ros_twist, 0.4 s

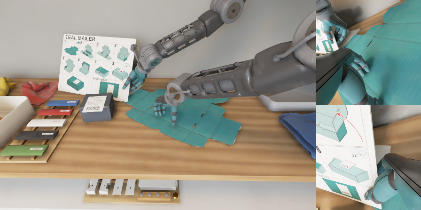R 629 -192 66, 75 24 -61, -17 -83 -54, 0, tips 8 35 124, 20 47 123, 7 47 123, -12 47 120. L 424 -10 17, 1 -2 -100, -50 86 -2, 66, tips 16 -5 124, 22 -87 125, 4 -85 125, -12 -90 122. Base. Camera 442 579 471, 3 -83 -55, -100 -3 -1

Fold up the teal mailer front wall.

right_twist: {linear: {x: 0.011, y: 0.011, z: 0.000}, angular: {x: 0.00, y: 0.00, z: 0.00}}
right_gripper: {position: 0.000}
right_thumb: {thumb_x: -0.004, thumb_y: -0.004, thumb_z: 0.002}
right_index: {index_x: 0.000, index_y: -0.003, index_z: -0.003}
right_middle: {middle_x: 0.000, middle_y: 0.000, middle_z: 0.000}
right_ring: {ring_x: 0.000, ring_y: 0.000, ring_z: 0.000}
left_twist: {linear: {x: 0.001, y: -0.001, z: 0.000}, angular: {x: 0.00, y: 0.00, z: 0.00}}
left_gripper: {position: 0.065}
left_thumb: {thumb_x: 0.000, thumb_y: 0.018, thumb_z: -0.001}
left_index: {index_x: 0.000, index_y: -0.006, index_z: -0.001}
left_middle: {middle_x: 0.000, middle_y: -0.005, middle_z: 0.000}
left_ring: {ring_x: 0.000, ring_y: 0.000, ring_z: 0.000}
cmd_vel: {linear: {x: 0.000, y: 0.000}, angular: {z: 0.000}}
